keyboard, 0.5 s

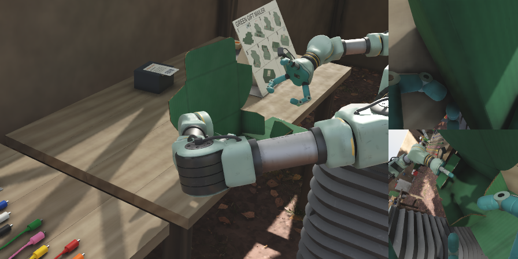R 287 600 1365, -64 37 -68, 16 92 35, 118, tips 0 -111 126, 39 23 128, -39 23 127. L 98 752 1142, 30 83 48, 44 -56 70, 83, tips 0 111 127, 16 -9 108, -16 -10 108. Base. Camera 1539, 2 48 88, 100 -5 0

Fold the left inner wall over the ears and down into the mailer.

R> z18 index 8 4 5 middle -8 4 5 L> z2 thumb 0 3 -2
